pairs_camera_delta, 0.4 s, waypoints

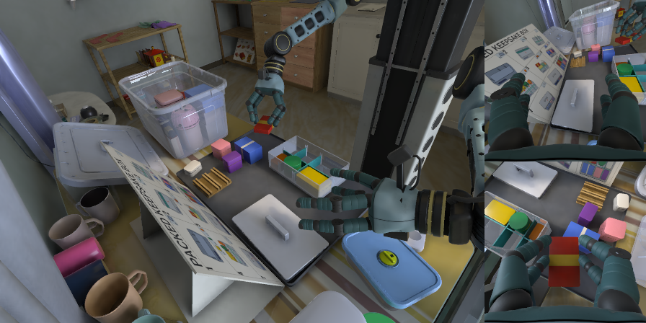R 65 -126 769, -18 98 6, -90 -19 39, 38, tips 19 -27 131, 19 27 131, -19 29 132, -19 -33 132. L 139 59 433, -76 -6 65, 63 -32 71, 112, tips 19 66 131, 19 -66 131, -19 -66 131, -19 66 131. Base. Camera 513, -12 -77 -63

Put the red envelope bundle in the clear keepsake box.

R: position x=+33 y=+1 z=-79 rotation rx=-2.7 ry=-15.3 rz=-12.6 grip=+1 thumb thumb_x=+0 thumb_y=+0 thumb_z=+0 index index_x=+0 index_y=+0 index_z=+0 middle middle_x=+0 middle_y=-10 middle_z=-3 ring ring_x=+0 ring_y=+15 ring_z=-3 | L: position x=+0 y=+0 z=+0
